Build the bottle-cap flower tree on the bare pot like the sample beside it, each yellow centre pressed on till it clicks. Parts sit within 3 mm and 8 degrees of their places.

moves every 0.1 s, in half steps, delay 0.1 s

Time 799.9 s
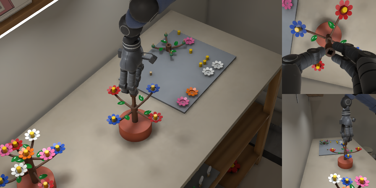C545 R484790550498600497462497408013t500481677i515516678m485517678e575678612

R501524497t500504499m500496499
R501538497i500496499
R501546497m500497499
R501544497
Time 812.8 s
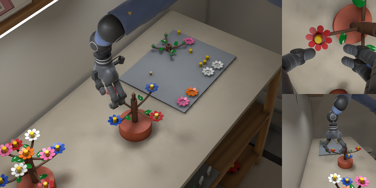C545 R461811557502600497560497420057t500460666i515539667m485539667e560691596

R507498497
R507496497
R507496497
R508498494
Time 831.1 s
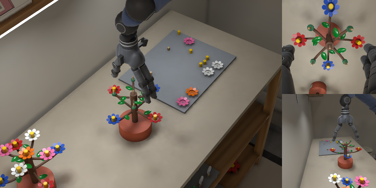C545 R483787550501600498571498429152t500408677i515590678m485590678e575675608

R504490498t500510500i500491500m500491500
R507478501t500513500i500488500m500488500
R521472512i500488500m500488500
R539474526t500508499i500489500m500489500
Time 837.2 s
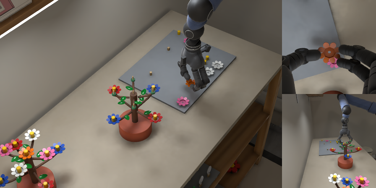C545 R541827593501600497551497414033t500472660i515528661m485527660e611696663

R458418462500480500500e480454463
R450422455500478500500e469458453
R447426452500476500500e465458448
R443432449500476500500e461462445
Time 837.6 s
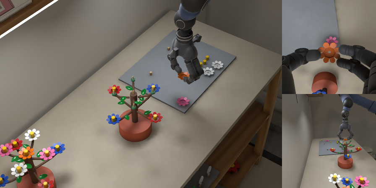C545 R531810585501600497563497423033t500472660i515528661m485527660e607686654

R440434448500476500500e459464440
R439440445500476500500e457468436
R435442442500476500500
R434446440500476500500
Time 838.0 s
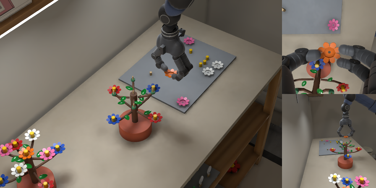C545 R519798575502600498575497434033t500472660i515528661m485527660e599677641

R433452441500476500500
R433456441501478502500e454478425
R429460438501478502500e453480418
R427468435501478502500e449490416
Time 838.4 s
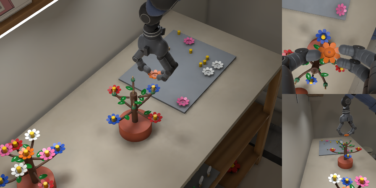C545 R501786561503600498587496450033t500472660i515528661m485527660e588671624

R428480437501482502500e448502418
R435496442501490502500e451512428
R447510452499496503500e456520443
R464516466
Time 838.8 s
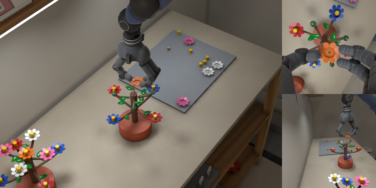C545 R486784548504600499592496460033t500472660i515528661m485527660e577669606

R480516481
R494508492
R500502496500500500500
hold
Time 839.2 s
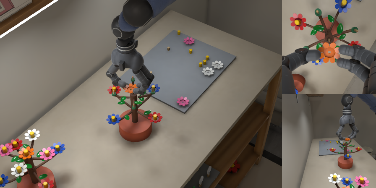C545 R482787545503600499592497461033t500472660i515528661m485527660e573672601

hold
R506500508
R509502520
R510510522
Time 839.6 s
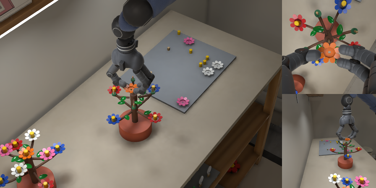C545 R482787546503600499592497461033t500472660i515528661m485527660e573673601

R509516515
R506518508
R503514501
R501510497
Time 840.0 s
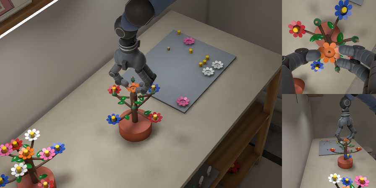C545 R484791550503600499592497461033t500472660i515528661m485527660e574674605

R501508497
R501508497
R501508497
R502508499
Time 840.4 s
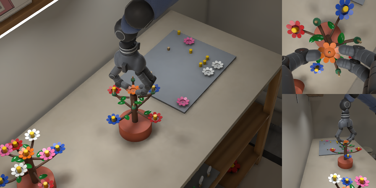C545 R484794550503600499592497461033t500472660i515528661m485527660e573676606

R504508498m500497499
Rt500501499i500500501m500500501
R502500499t500495503i500506504m500507505
Rt500489506i500509505m500511507
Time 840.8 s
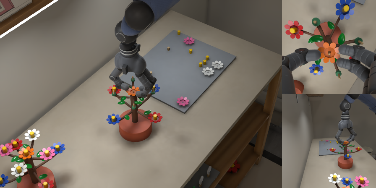C545 R484795550503600499592497461033t500472659i515529661m485527661e572677606

R501498497t500488505i500510505m500511506
Rt500492503
Rt500497500
Rm500501500
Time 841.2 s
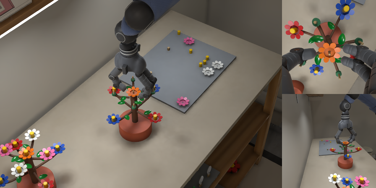C545 R484795550503600499592497461055t500460665i515538667m485538667e572677606

hold
hold
R503498496t500499501
hold
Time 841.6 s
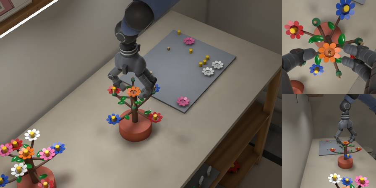C545 R484795550503600499592497461056t500460664i515539667m485539667e572677606

hold
hold
R501484497t500502499i500499500
R504470498t500504498i500497499m500498499
R512462507t500502499i500499500m500499500
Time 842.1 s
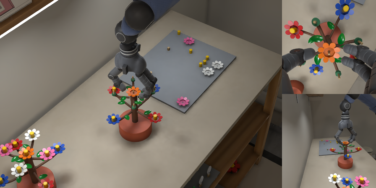C545 R484795550503600499592497461057t500459666i515539667m485539667e573676606

R525464519t500503499i500498500m500498500e524478518
R542474538i500499500m500498500e537480540
R560490553e547488562
R571504566e551496575
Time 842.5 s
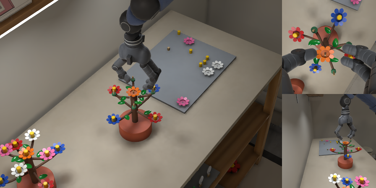C545 R489788555503600499592497461051t500463664i515537667m485537667e579671611

R574514569500498500500e552502577
R574522569i500499499e553508575
R574526569
R574528567501498497500m500500499
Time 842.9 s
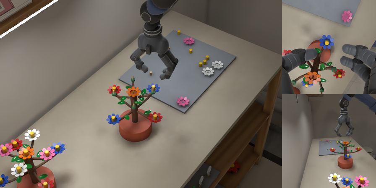C545 R505791570502600498592498462050t500464664i515537666m485536667e592670629

R573532567t500500499
R573536565t500498500i500502500m500502500e555518565
R571538566500498500500t500501499i500500499m500501500e558518561
R570538564m500499500
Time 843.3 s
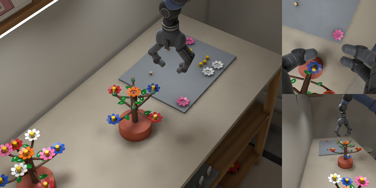C545 R522799586503600499593497462050t500464663i515536666m485536666e605674644

R570542564
R569544563502498499500t500498500i500501499m500500498e553562575
R566546562t500497500e555568574
R567550563m500501498e558552559
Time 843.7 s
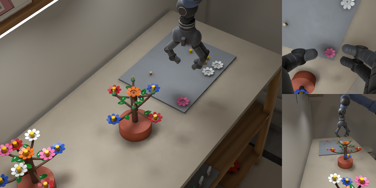C545 R537808600502600498593498464049t500464663i515536665m485536666e619682660

R566550562e561542551
R565554558502498499500e561542549
R561558555e558564552
R554558550e554580554
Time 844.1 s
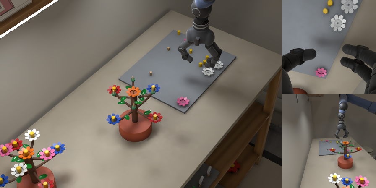C545 R552821614502600499594498465052t500462663i515537664m485537664e632692672

R546556540
R531544528
R517528512
R506512504500500500500
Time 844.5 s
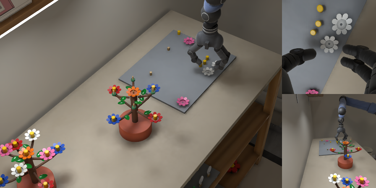C545 R562833624503600499594497465052t500462663i515537664m485537664e642705680

hold
R501498497
hold
R501498497
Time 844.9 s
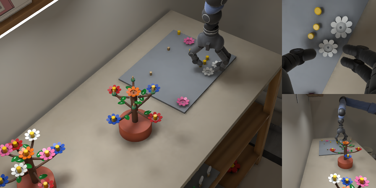C545 R563835624503600499594497465052t500462663i515537664m485537664e643707681

R501506497
R500516496
R500522496
R499524498
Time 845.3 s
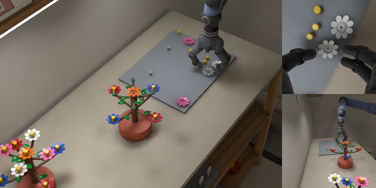C545 R563838624503600499594497465052t500462663i515537664m485537664e642708681

R501518497
R501510497e501522506
R501506497e504528509
R501506497e504528509
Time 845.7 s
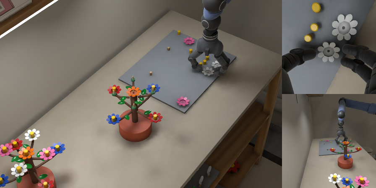C545 R563842624503600499594497465052t500462663i515537664m485537664e640711682

Re503518505
hold
hold
Rt500503497i500496496m500496496
Rt500512496i500488496m500488496
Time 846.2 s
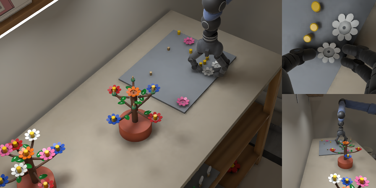C545 R562843624503600499594497465052t500462663i515537664m485537664e641715682

hold
Ri500491499m500490499
Rt500493502i500499499m500500499
Rt500493503i500499499m500500499
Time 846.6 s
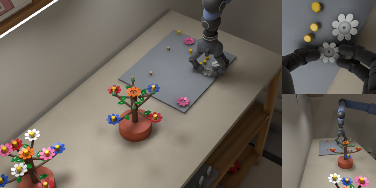C545 R562843624503600499594497465033t500471659i515528661m485526661e641714682

Rt500502498i500491498m500492498
R502492499i500491499
R501484497
R501480497m500495499
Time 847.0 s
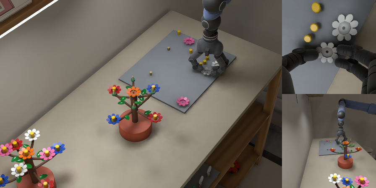C545 R563842624503600499594497465033t500467660i515524660m485522660e641714683

R501474497t500505498
R501472497
R501472497
hold
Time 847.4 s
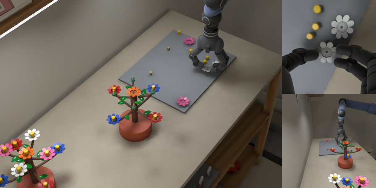C545 R563837624503600499594497465031t500467660i515523661m485521660e642713682

hold
R499498498
hold
R501494497
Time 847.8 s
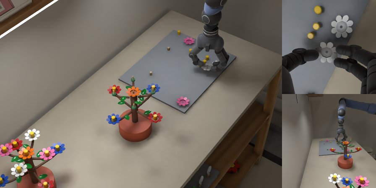C545 R562836624503600499594497465031t500467660i515523661m485521660e643712682

R501482497
R499466494
R491444485e498472490
R480426472e484460481
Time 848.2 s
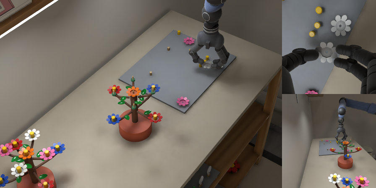C545 R562831623503600498594497465031t500467660i515523661m485521660e644710682

R468420455e470452474
R458422444
R451428437
R447434430500502500500e439440449
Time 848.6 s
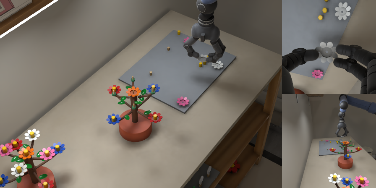C545 R554814614502600499594497465031t500467660i515523661m485520660e637700676

R446442428e441426439
R445442424500502500500e439442440
R442448423e437462446
R441454422e434472445
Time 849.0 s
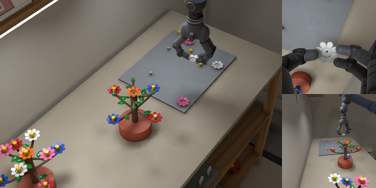C545 R541802598503600499593497464031t500467660i515523661m485520660e623685664

R441456422500502500500e434478445
R440458420e435480442
R439462418e436482439
R439464418498502501500e438486439
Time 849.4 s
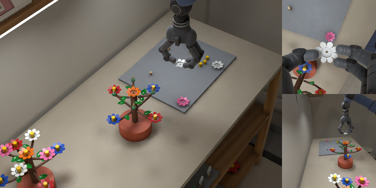C545 R528793581503600499593497463031t500467660i515523661m485521660e608678650

R437466417e441480431
R437470417e448460412
R437472417501502502500e449464411
R436474415e444484418
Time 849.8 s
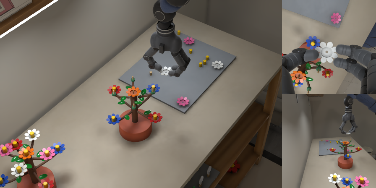C545 R513786563503600499592496462031t500467660i515523661m485521660e595671632

R436480415e442498423
R437484417498502501500e444504423
R436488415
R436494415
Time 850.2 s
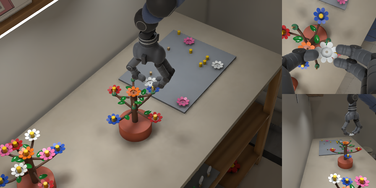C545 R498782545504600499592496460031t500467660i515523661m485521660e582669613

R443504421
R450512431
R464514453
R479514470
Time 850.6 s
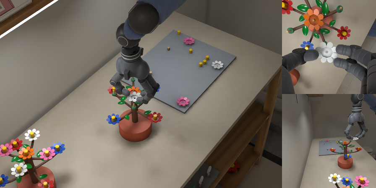C545 R486784529504600499592496460031t500467660i515523661m485521660e571672596

R493508486
hold
hold
R501498497
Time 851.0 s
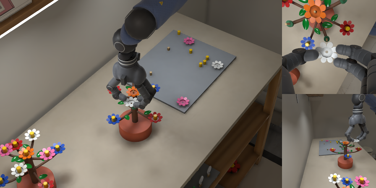C545 R484786527503600499592497460031t500467660i515523661m485521660e568674592

hold
hold
R505500511500502500500e503500505
R511506524500504500500
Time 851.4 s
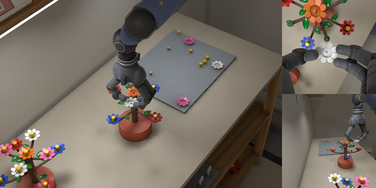C545 R484786527503600498592497460031t500467660i515523661m485521660e568674593

R511514524500504500500
R507522514
R504520503
R503514496
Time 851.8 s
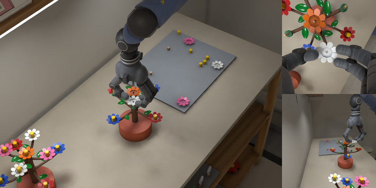C545 R485790531503600498591497458031t500467660i515523661m485521660e569675597

R503510496
R502510499
R502512499
R501510497m500498499
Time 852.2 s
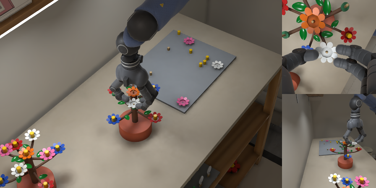C545 R486793531503600498591496458031t500467660i515523661m485521660e568677598

R499504498t500503500i500500501m500503502
R497500499t500498503i500509504m500511505
R497498499t500494504i500515505m500516505
R496498500t500491505i500516505m500517505
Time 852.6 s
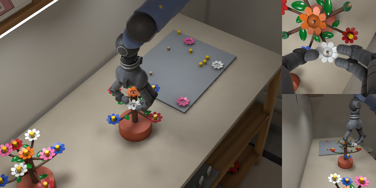C545 R485794532503600498591496458036t500467661i515527663m485526663e568678598

Rt500494503i500510503m500510503
hold
hold
R501484497t500502497i500498497m500498497
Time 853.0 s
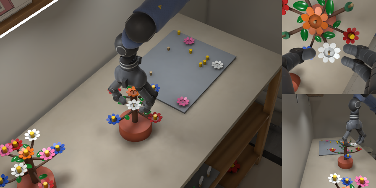C545 R484794532503600498591496458056t500460665i515539667m485539667e567678598

R504470498m500498497
R509466505
R518470514501502502500t500500499m500500499
R535480532500504500500
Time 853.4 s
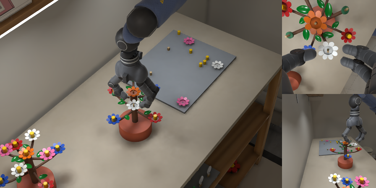C545 R485789533503600498591497458052t500462662i515537664m485537664e569676598

R552490550500508500500e534488557
R563502563500514500500
R567510568500522500500
R567524568501524497500
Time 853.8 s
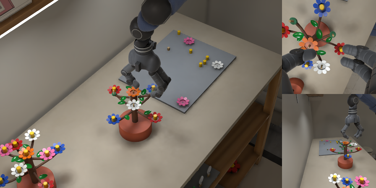C545 R497788545502600498587498450052t500461662i515537664m485537664e578673611

R566532566501526497500
R566540564501526497500e541526578
R564544561502524499500e540528572
R560550558500526500500e538536571
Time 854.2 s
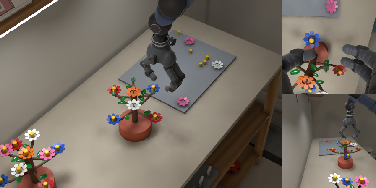C545 R512796560502600498575497434052t500461662i515537664m485537664e587678630

R557558555499526498500
R553566552501526497500
R547572549502524499500
R541578540500524500500e519554551
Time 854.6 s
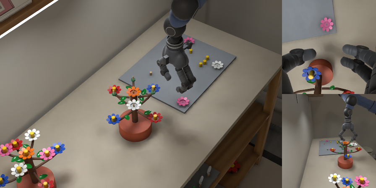C545 R524810573502600498561497421052t500461662i515537664m485537664e595686645

R536582534500520500500e513554542
R530580526500512500500e504554531
R519568517500506500500e499548522
R511552510e495536513
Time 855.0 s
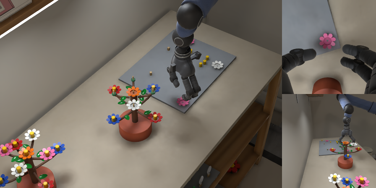C545 R531826579501600497551497414052t500461662i515537664m485537664e598698654

R506534504
R504514498
hold
hold
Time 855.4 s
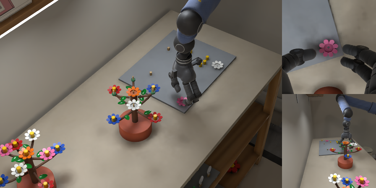C545 R532835581502600497550497413052t500461662i515537664m485537664e597703656

hold
R499506498
R499518498
R501526497
R501524497
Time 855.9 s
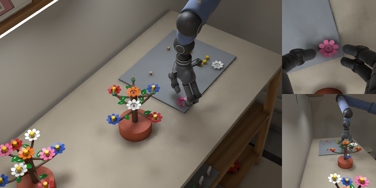C545 R532837581502600497550497413052t500461662i515537664m485537664e596704656

R501518497
R501510497
R501506497
R501504497
